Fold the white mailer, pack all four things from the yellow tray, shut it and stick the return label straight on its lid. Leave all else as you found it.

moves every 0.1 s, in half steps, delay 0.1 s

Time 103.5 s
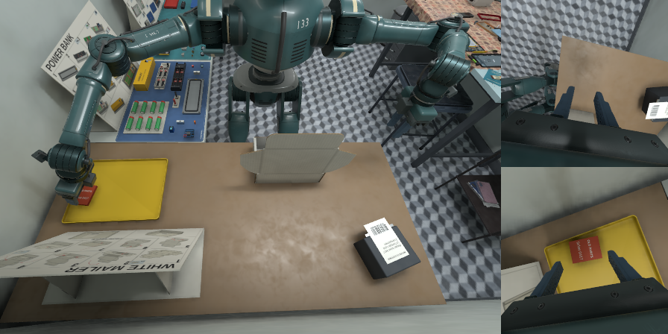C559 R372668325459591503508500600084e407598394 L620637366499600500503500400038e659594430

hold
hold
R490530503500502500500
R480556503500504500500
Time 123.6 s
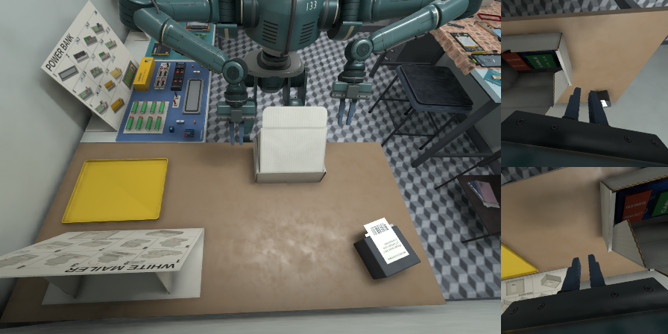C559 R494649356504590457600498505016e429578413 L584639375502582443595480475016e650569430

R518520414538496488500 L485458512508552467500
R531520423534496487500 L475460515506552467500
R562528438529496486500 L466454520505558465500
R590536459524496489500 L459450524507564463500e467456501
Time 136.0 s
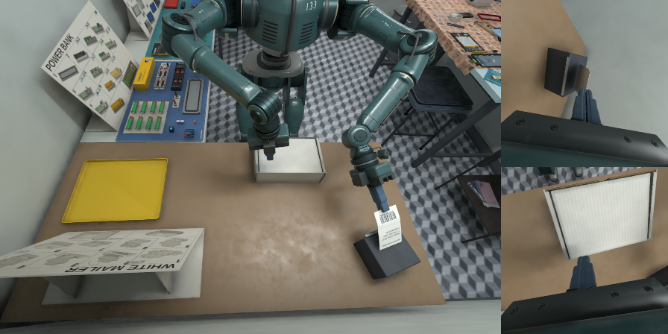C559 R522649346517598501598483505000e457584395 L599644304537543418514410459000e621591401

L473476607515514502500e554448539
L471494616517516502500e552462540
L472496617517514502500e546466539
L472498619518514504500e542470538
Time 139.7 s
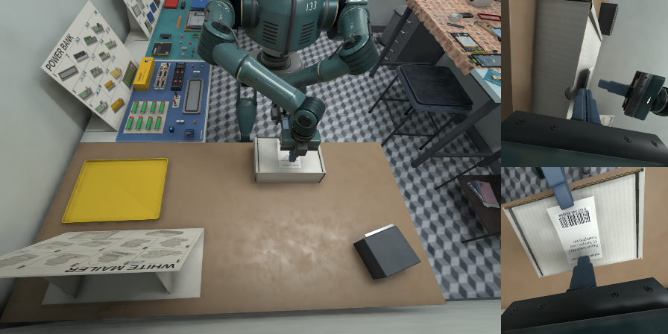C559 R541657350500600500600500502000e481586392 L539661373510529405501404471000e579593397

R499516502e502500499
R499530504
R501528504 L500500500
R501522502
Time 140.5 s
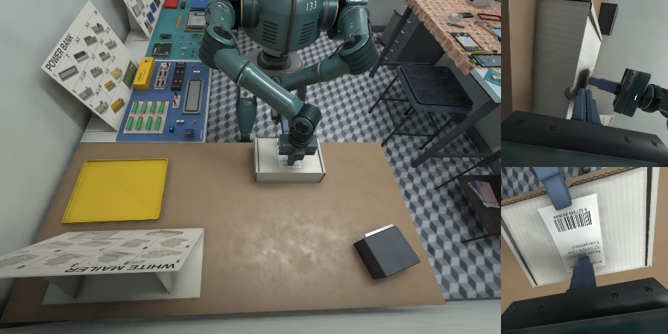C559 R541664351500600500600500502000e481589391 L539661373510529405501404471000e579593397

hold
L500500500502500499514
L500500500502500499508
L500500500500500500500
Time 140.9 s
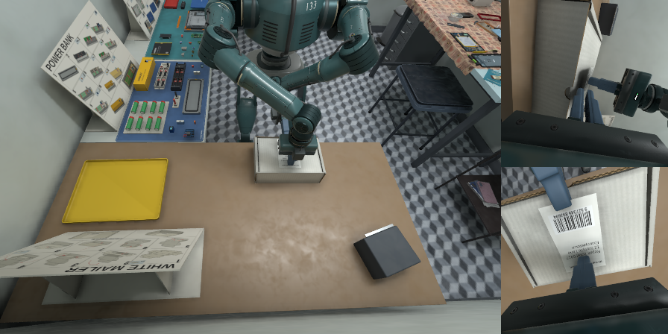C559 R541664351500600500600500502000e481589391 L539661373510529405500404470010e579593397

hold
L499498504
L498494515
L497490526
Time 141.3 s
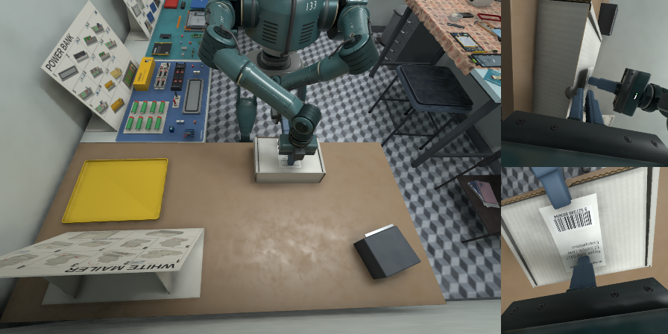C559 R541664351500600500600500502000e481589391 L539660374510529405500404471006e579593397

L496488532
R500500500 L517478533508500500500e507474502
R500490500 L552460531523500500500e554438502
R499484519 L582448521531500500500
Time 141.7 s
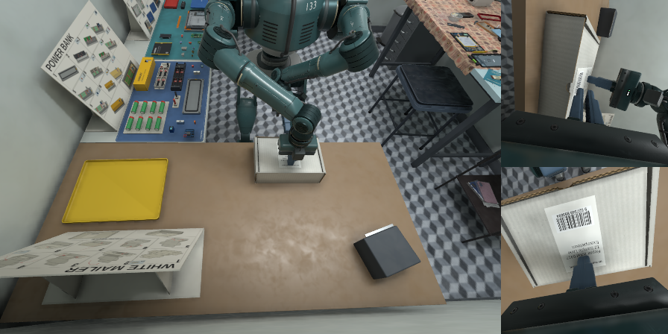C559 R541664351500600500600500502000e481589391 L541657381510534406500406466006e579591397

R500484552 L597452507533500499500
R499498556 L599460482531500500500
R499516534 L600462454532500502500
R501522510 L602464449532500502500e667438589
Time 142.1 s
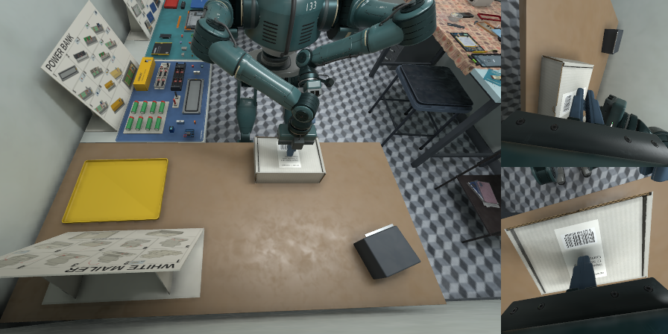C559 R541662360500600500600500502000e477585392 L562647380510555417500417445006e607573401

R501518502 L603464468530500502500e656470601
R500502500 L577470487523500502500e620502582
R500490500 L536486496e556512539
R499484519
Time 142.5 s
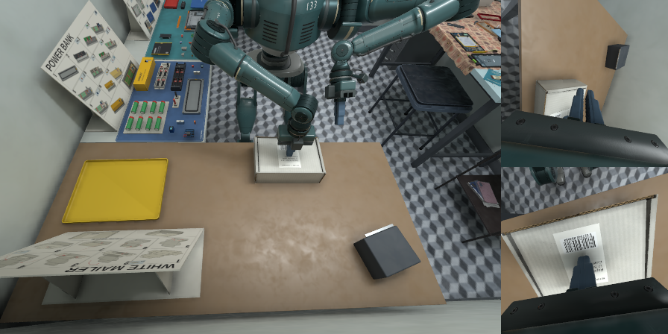C559 R541664361500600500600500502000e477586392 L581640374510570430502429429006e640566420

R497484551
R499498558
R499514534
R499522511
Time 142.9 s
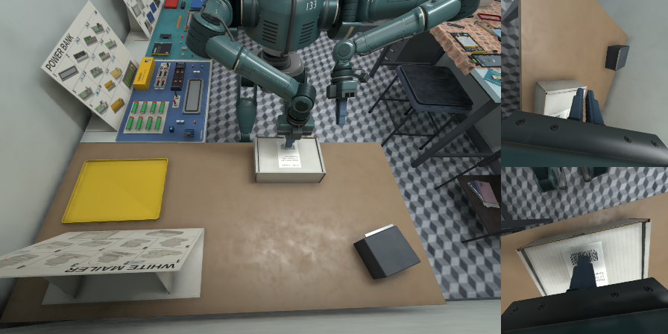C559 R541662369500600500600500502000e474582393 L581640374510570430501429429006e642567421

R499518502
R500510500
hold
hold
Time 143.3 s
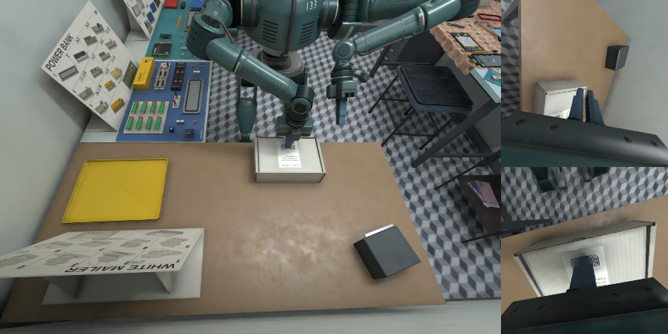C559 R541665370500600500600500502000e474583392 L581640374510570430501429430006e641567421

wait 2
R500490500500498500540 L519496493509502502540e531514523
R498468501500498500540 L536492488516502504540e557526543
R493436498500500500540 L544488486516504506540e557524551
R480420495499500498540 L542488487516504504540
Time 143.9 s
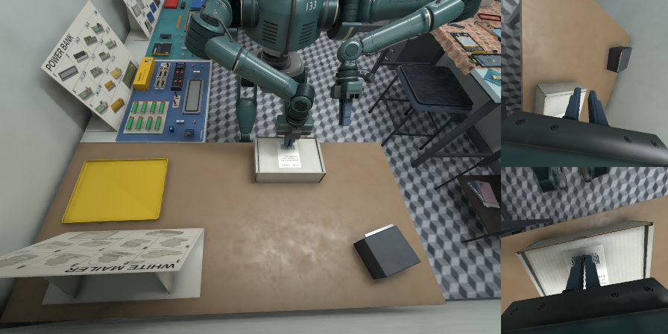C559 R540662370500600500600500503010e474581393 L585639373509575434502434425020e648569426

R449430489498500494540 L542488487518504504540
R421454484497500490540 L542488487518504505532
R410470481497500488533 L540488487516504506500
R408474481497500490500 L538490488514504505500e526526528
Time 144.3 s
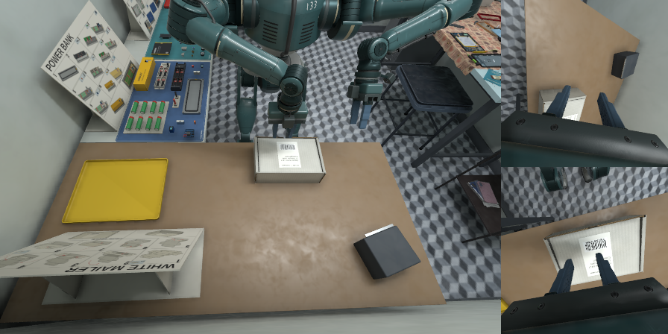C559 R530648368504600498600496502046e461575397 L594637370504583444502444417056e656572435

R408474481497500490500 L523494494509502504500e516524514
R407472480495500491500
R408472481495500491500e424502548
R406472482497500490500e427506551 L500500500
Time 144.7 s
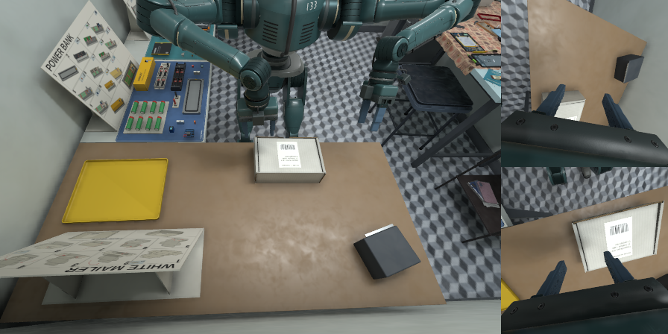C559 R510642364512599495599488503070e441575405 L599635369500587450502450413070e660576439

R410474481497498488500e435512549
R416476481495500491500
R445486490498500494500
hold
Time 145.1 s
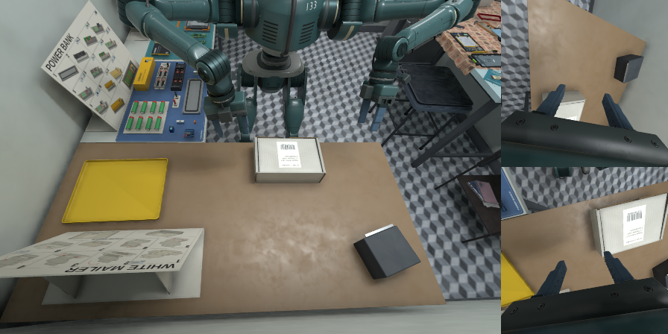C559 R491636360520598492598480504070e426578416 L599635369500587450502450413070e660576439

R499500498
hold
hold
hold
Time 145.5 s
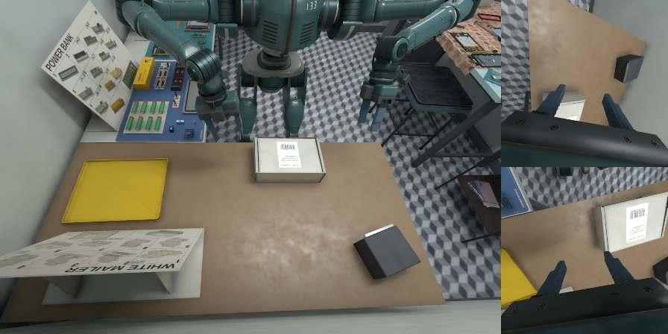C559 R488635359521597492598479504070e425578417 L599635369501587450502450413070e660576439

hold
hold
hold
hold
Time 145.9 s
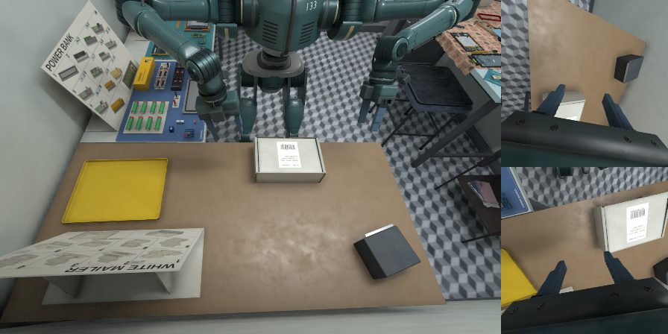C559 R488635359521597492598479504070e425578417 L599635369501587450502450413070e660576439

hold
hold
hold
hold
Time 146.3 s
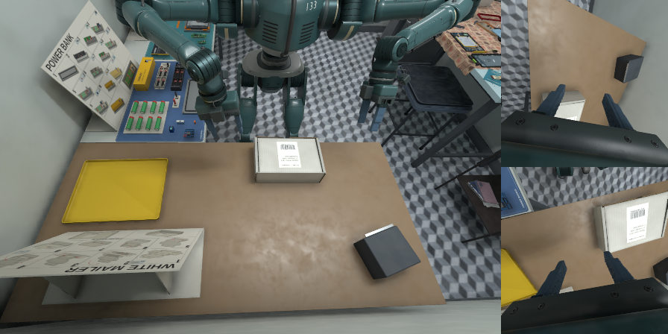C559 R488635359521597492598479504070e425578417 L599635369501587450502450413070e660576439

done
